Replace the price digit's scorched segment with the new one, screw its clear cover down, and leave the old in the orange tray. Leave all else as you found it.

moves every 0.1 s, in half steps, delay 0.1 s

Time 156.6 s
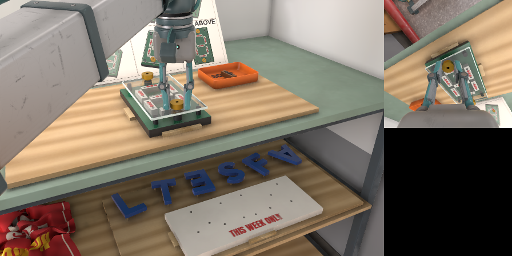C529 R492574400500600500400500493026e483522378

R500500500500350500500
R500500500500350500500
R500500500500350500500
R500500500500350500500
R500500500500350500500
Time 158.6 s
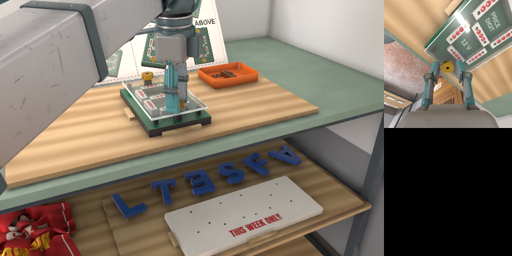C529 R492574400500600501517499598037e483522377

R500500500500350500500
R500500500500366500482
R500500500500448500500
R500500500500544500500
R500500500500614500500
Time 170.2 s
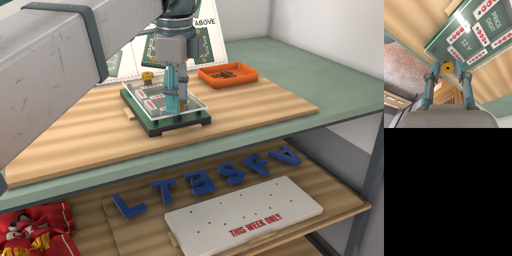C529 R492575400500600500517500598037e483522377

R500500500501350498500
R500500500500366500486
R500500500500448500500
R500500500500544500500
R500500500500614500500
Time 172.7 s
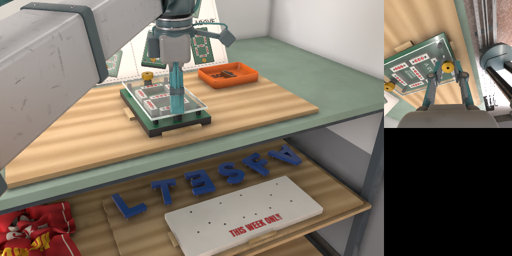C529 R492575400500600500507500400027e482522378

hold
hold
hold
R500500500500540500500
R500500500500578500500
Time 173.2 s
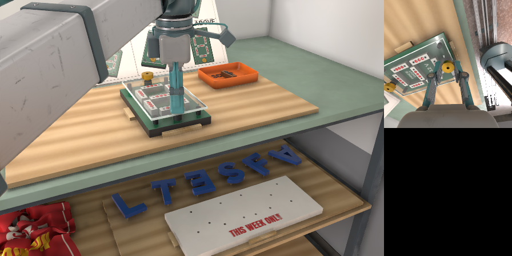C529 R492575400500600500505500400027e482522378

R500500500500600500500
R500500500500598500500
R500500500502582501500
R500500500500564500500
R500500500500540500500
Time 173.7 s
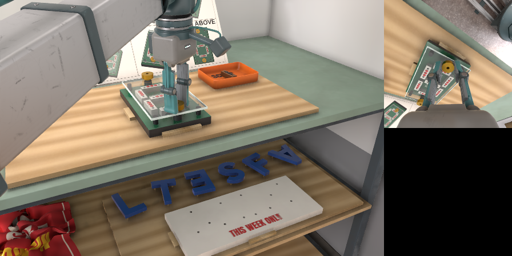C529 R492575400500600500444500417027e482522378

R500500500500522500516
hold
hold
hold
hold
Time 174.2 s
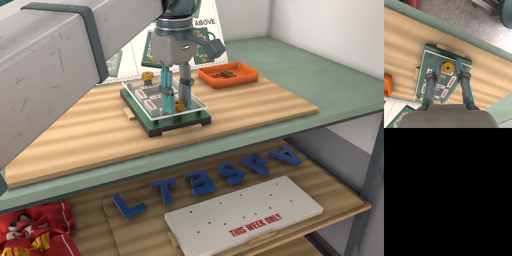C529 R492575400500600500433500425038e483522377

hold
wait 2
R500492500
R500480500
R499456497500496500500
R496434489500488500540
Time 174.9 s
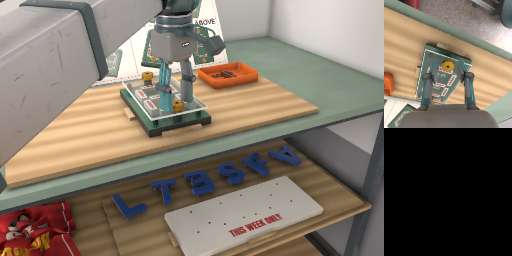C529 R492573400500600500433500426043e483521377

R485422462500458500540
R473422435500426500540
R462436407500398500540
R458450396500386500540
R458464401500390500534
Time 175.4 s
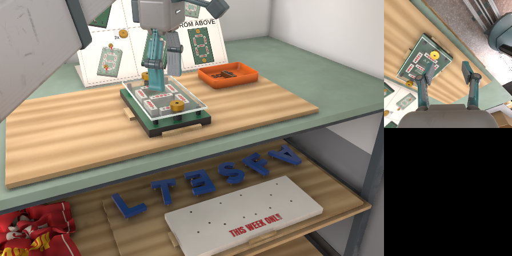C529 R488559391500600501465501406062e479509368

R465472415498404499500
R474482442498432499500
R486490465498458499500
R494496484499480502500
hold
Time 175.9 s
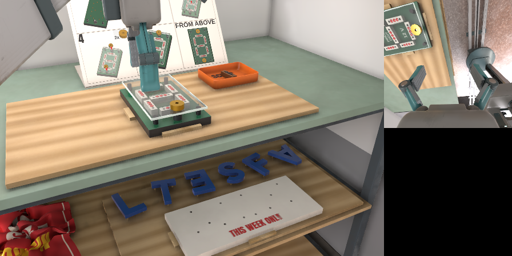C529 R481553374500600500529500404096e472504352

R500500500500498500500
hold
hold
hold
hold
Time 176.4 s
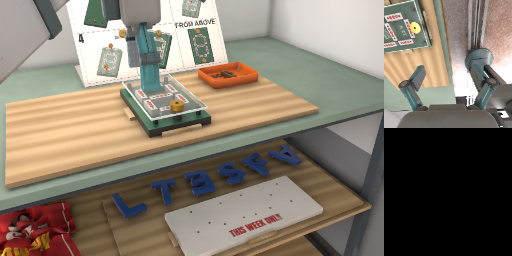C529 R481552374500600500531500405096e472504352

hold
hold
hold
hold
hold
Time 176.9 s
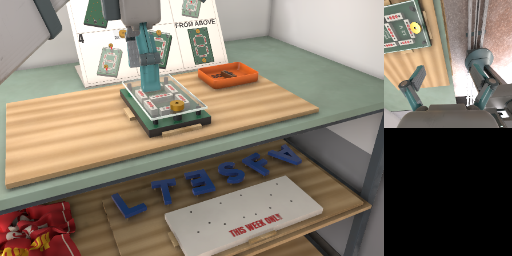C529 R481552374500600500531500405096e472504352

done
